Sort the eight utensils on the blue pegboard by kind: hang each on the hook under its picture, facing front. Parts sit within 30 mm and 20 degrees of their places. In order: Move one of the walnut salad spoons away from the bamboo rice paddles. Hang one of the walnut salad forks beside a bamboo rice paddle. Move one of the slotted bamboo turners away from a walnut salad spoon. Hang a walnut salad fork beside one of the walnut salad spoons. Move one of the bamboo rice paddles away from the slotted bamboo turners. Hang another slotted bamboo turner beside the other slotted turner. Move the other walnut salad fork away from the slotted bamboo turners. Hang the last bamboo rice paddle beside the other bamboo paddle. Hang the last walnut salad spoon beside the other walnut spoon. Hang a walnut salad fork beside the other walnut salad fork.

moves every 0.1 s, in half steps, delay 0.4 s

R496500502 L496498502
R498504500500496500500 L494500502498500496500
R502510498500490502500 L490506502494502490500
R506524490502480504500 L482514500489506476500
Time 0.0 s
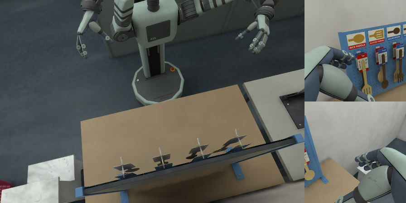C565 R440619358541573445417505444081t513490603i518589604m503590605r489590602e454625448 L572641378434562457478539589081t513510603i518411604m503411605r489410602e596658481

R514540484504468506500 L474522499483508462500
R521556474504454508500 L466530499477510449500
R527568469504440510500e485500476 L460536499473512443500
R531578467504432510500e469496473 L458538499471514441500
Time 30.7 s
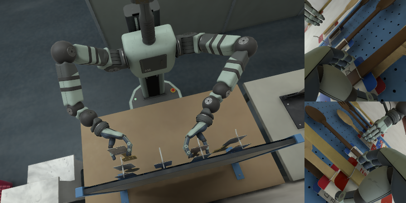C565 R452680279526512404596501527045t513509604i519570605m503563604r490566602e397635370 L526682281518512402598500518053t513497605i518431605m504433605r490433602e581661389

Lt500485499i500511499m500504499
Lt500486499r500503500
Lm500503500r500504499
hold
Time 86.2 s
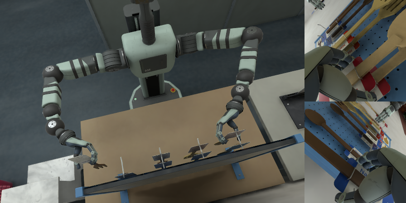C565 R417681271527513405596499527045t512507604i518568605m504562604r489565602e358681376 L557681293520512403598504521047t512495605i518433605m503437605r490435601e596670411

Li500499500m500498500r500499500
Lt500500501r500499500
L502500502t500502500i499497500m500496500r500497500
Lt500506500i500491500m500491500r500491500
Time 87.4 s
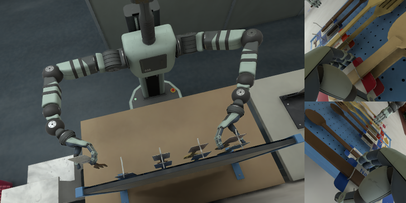C565 R417681271527513405596499527045t513507604i518568605m504562604r489565602e358681376 L558682290521514403598503522081t512510603i518414605m503415605r490415602e595670408

L469500545
L449500527
L430500508
L410498490500502500500
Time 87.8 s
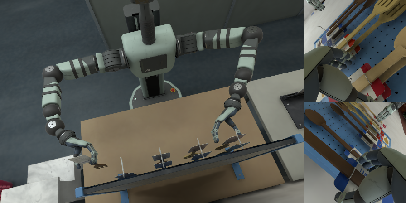C565 R417681271527513405596499527045t513507604i518568605m504562604r489565602e358681376 L556682298521514403598503522081t512510603i518411604m503411605r490410602e597671413

L398500480
L394500478500502498500
L394498478e446462423
L394498478
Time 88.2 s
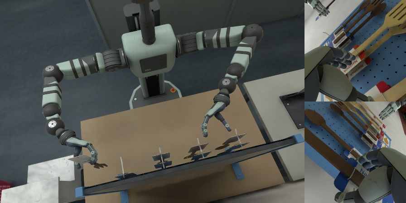C565 R417681271527513405596499527045t513507604i518568605m504562604r489565602e358681376 L544682302521514403598503522081t512510603i518411604m503411605r490410602e597669414

L394500478498502500500
L394500478
L396500478500502498500
L396498478500502498500e417482436
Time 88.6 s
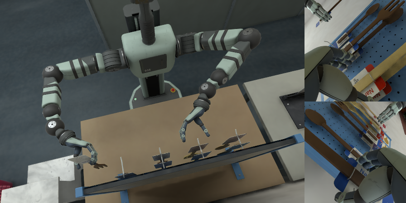C565 R417681271527513405596499527045t513507604i518568605m504562604r489565602e358681376 L522682296521514403598502521081t512510603i518411604m503411605r490410602e587660399

L396498478e415492440
R502498504 L396500478500502500500e411496446
L396498478e407498452
L396498478498502498500e405502456
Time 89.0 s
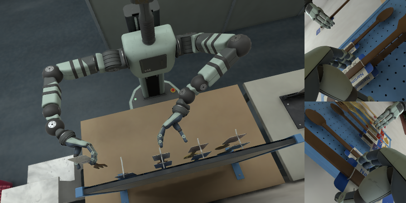C565 R417681271527513405596499527045t513507604i518568605m504562604r489565602e358681376 L500682291520513403598501520081t512510603i518411604m503411605r490410602e572653385

L396498478e405508462
L406498478e409514468
L419498474500502500500e419518474
L443498463e435524477
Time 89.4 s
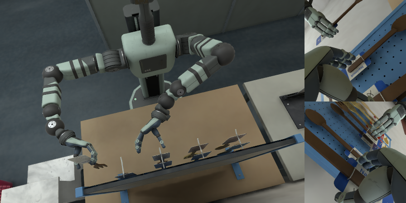C565 R417681271527513405596499527045t513507604i518568605m504562604r489565602e358682376 L478682285519513403598501519081t512510603i518411604m503411605r490410602e553652374

L467498451
L491498444
L505496444
Rt501514499m499498499r501497500 L511496458
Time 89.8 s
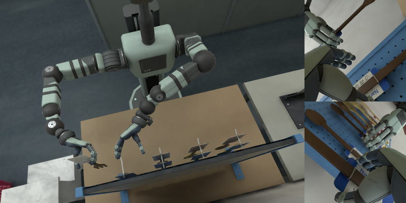C565 R417681271527513405596499527045t513507604i518568605m504562604r489565602e358681376 L459682279518513402598500518081t512510603i518411604m503411605r490410602e535654367

L509496476
L506498492
L502498500
hold
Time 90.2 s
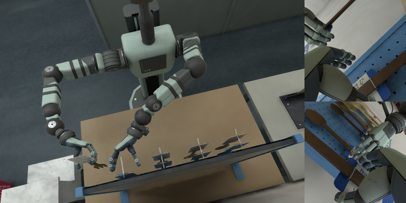C565 R417681271527513405596499527045t513507604i518568605m504562604r489565602e358681376 L457682267518513402598500518081t512510603i518411604m503411605r490410602e526659364

hold
hold
hold
L504498504
hold
